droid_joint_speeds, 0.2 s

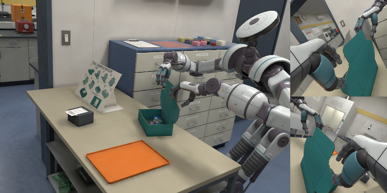R joints 54 64 -23 128 91 -46 -9, 593 -162 242, 19 44 -88, 53 71 47, 45, tips 21 25 153, 30 91 154, 6 91 154. L joints 74 77 -51 140 61 -33 31, 563 142 242, 28 -39 -88, -68 57 -47, 45, tips 21 -26 153, 34 -91 155, 9 -91 155. Torso joints 461. Base. Camera 1008 1533 759, -17 -93 -33, -98 15 9

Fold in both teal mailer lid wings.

[-0.14, -0.08, -0.09, 0.00, -0.18, 0.12, -0.05, 0.62, 0.000, 0.000, 0.000, 0.000, 0.000, 0.000, 0.000, 0.000, 0.000, -0.05, -0.07, -0.24, -0.02, -0.41, 0.12, 0.19, 0.62, 0.000, 0.000, 0.000, 0.000, 0.000, 0.000, 0.000, 0.000, 0.000, 0.000, 0.000, 0.000, 0.00]
